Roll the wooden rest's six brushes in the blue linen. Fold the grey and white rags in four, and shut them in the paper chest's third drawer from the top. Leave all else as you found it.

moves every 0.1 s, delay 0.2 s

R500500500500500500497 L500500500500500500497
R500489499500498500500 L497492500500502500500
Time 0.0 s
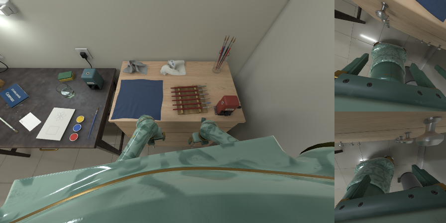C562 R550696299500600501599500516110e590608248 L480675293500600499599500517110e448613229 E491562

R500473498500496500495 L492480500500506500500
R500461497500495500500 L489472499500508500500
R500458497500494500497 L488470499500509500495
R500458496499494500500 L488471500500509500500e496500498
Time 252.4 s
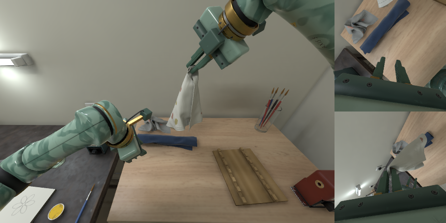C536 R517528339459574553556566450009e598527292 L480593319523589538546524415027e404578286 E500536

L524493495497488486500e513509501
L523493496497488486500e514510501
L523492497498488486500
L521493499503489488500
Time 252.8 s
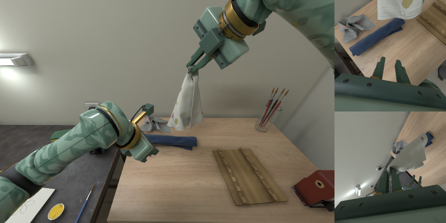C536 R517528339459574553556566450009e598527291 L490590317535585539564509424027e410582287 E500536

R500499500 L520492502509488491500
L519491503512488493500
L519490503513488493500
L518491503513487493500
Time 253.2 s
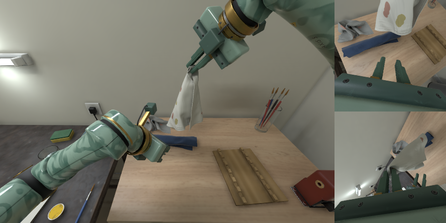C536 R517528339459574553556566450009e598527292 L499587317540576551577502436027e417586287 E500536

L518491503513487493500
L518490503513488493500
L518490503513488493500
L517490502513487493500
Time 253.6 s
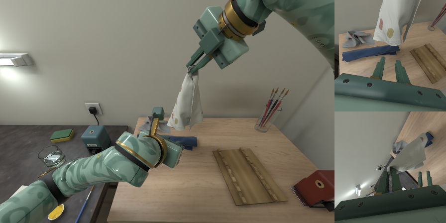C536 R517528339459574553556566450009e598527292 L506583319535561571588504452027e427590287 E500536

L517490502513487493500
L517490502513487493500
L516491502512488494500
L510494500508493496500
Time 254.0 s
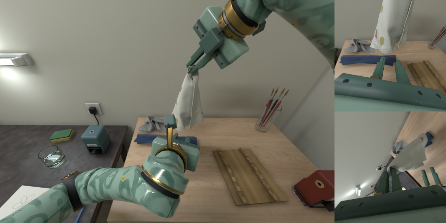C536 R517528339459574553556566450009e598527292 L514579320526543586595502470027e439594286 E500536

hold
L499499500
hold
hold
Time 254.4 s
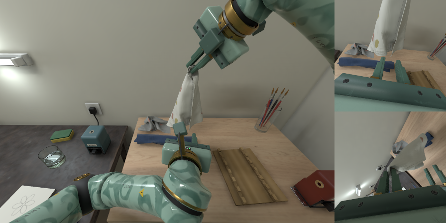C536 R517528339459574553556566450009e598527292 L517577321520534592598500479027e446595285 E500536

hold
hold
L501500502500500500497
L502501505
L502501507
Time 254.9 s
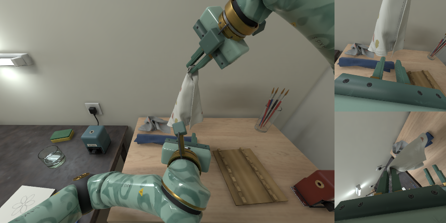C536 R517528339459574553556566450009e598527292 L517577321520534592598500479027e445594285 E500536

L502501507
L503501507
L503501507
L503501508500500500497e497492506
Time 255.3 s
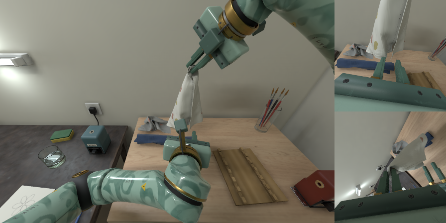C536 R517528339459574553556566450009e598527292 L518578324520534592598500479024e445593286 E500536

L502501509
L502501510500500500497
L502501510
L502500510
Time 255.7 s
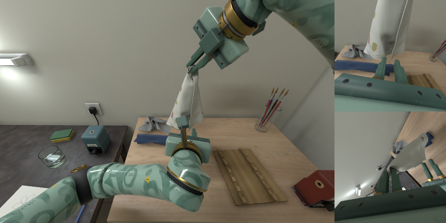C536 R517528339459574553556566450009e598527292 L519579328520534592598500479018e444590288 E500536

L502500510
L502501510
L502501509
L501500505
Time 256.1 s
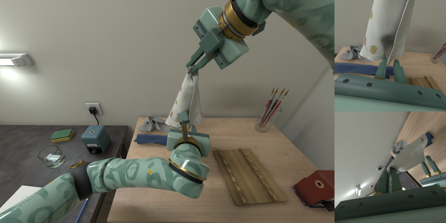C536 R517528339459574553556566450009e598527292 L520579332520534592598500479018e443588290 E500536

hold
hold
hold
L500500500
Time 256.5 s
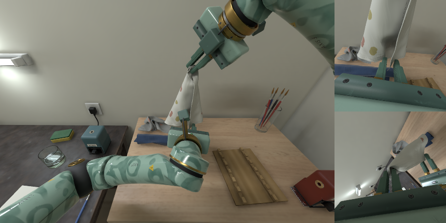C536 R517528339459574553556566450009e598527292 L521579334520534592598500479018e443586291 E500536

hold
hold
hold
hold
hold
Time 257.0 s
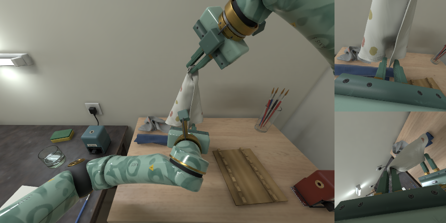C536 R517528339459574553556566450009e598527292 L521580334520534592598500479018e443586291 E500536

hold
hold
L500501501
L501502502
L501503503e498496503
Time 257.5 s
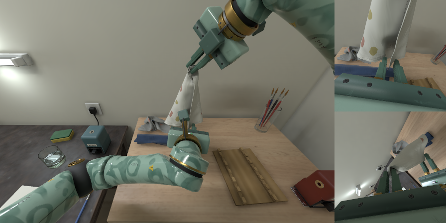C536 R517528339459574553556566450009e598527292 L521580334520534592598500479018e443586291 E500536

L501503502
hold
L500500500
L500499500500500500494
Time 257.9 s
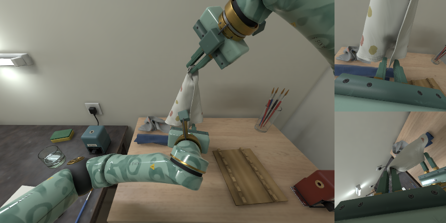C536 R517528339459574553556566450009e598527292 L521581336520534592598500479018e442585292 E500536

hold
hold
hold
hold
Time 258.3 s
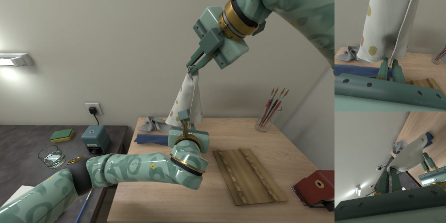C536 R517528339459574553556566450009e598527292 L521581336520534592598500479012e442585292 E500536

hold
hold
hold
hold
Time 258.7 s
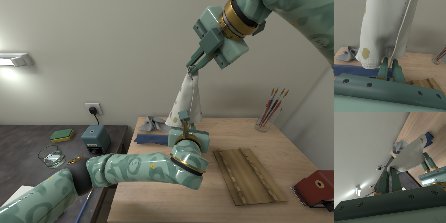C536 R517528339459574553556566450009e598527292 L521581336520534592598500479012e442585292 E500536

hold
hold
hold
hold
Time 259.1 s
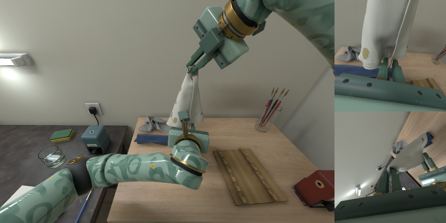C536 R517528339459574553556566450009e598527292 L521581336520534592598500479012e442585292 E500536

hold
hold
hold
hold
